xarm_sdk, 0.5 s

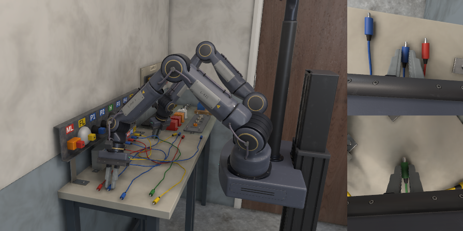R 557 -242 15, 33 -23 -91, -57 -82 0, 12. L 544 306 16, -3 41 -91, 100 6 0, 13. Base. Camera 81 1189 571, 24 -93 -28, -96 -26 3
right.set_servo_cartesian([557.3, -242.0, 15.1, 179.8, -23.9, -34.6])
right.set_gripper_position(96)
left.set_servo_cartesian([544.4, 306.3, 15.7, -179.8, -24.1, 93.5])
left.set_gripper_position(97)
base.move(0.0, 0.0, 0.0)

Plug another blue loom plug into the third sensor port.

right.set_servo_cartesian([550.4, -215.3, 75.4, 179.7, -23.8, -24.2])
right.set_gripper_position(0)
left.set_servo_cartesian([544.4, 306.2, 15.9, -179.8, -24.1, 93.5])
left.set_gripper_position(2)
base.move(-0.1, 0.0, 0.0)
